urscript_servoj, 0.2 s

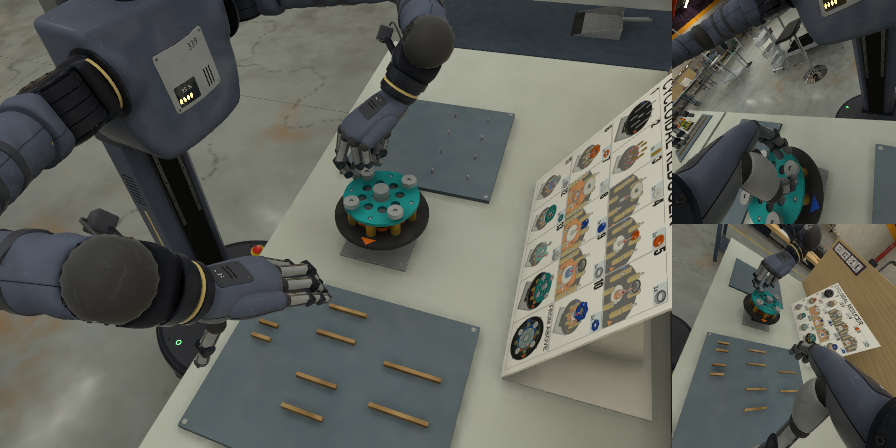R joints 113 65 -101 79 128 -80 -56, 540 -359 192, 0 0 -100, 34 94 0, 96, tips 15 -26 115, 21 119 115, 4 121 117, -12 121 113, -28 117 92. L joints 94 23 -86 83 127 -80 -66, 479 1 128, 0 0 -100, 58 82 0, 29, tips 15 -25 124, 24 -69 126, 6 -69 125, -10 -40 65, -21 -39 58. Torso joints 638. Base. Camera 830 -571 707, -41 55 -73, 85 51 -9
servoj([1.9651, 1.1303, -1.7687, 1.3736, 2.2369, -1.3926, -0.9802]) # right
rq_move(0) # right
set_thumb([0.015, -0.026, 0.115]) # right
set_index([0.021, 0.119, 0.115]) # right
set_middle([0.004, 0.121, 0.117]) # right
set_ring([-0.012, 0.121, 0.113]) # right
set_little([-0.028, 0.117, 0.092]) # right
servoj([1.6412, 0.4008, -1.5077, 1.4467, 2.2142, -1.3977, -1.1603]) # left
rq_move(177) # left
set_thumb([0.015, -0.025, 0.124]) # left
set_index([0.024, -0.069, 0.126]) # left
set_middle([0.006, -0.069, 0.125]) # left
set_ring([-0.010, -0.040, 0.065]) # left
set_little([-0.021, -0.039, 0.058]) # left
set_torso([0.638])
set_base([0.000, 0.000, 0.0000])

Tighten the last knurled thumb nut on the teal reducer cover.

servoj([1.9689, 1.1282, -1.7682, 1.3776, 2.2350, -1.3925, -0.9732]) # right
set_middle([0.004, 0.120, 0.117]) # right
servoj([1.6974, 0.4916, -1.4871, 1.5117, 2.2361, -1.3888, -1.0525]) # left
rq_move(167) # left
set_thumb([0.015, -0.023, 0.125]) # left
set_index([0.024, -0.070, 0.125]) # left
set_middle([0.006, -0.071, 0.126]) # left
set_ring([-0.010, -0.040, 0.066]) # left
set_little([-0.021, -0.039, 0.060]) # left
set_torso([0.637])
set_base([0.000, 0.000, -0.0005])
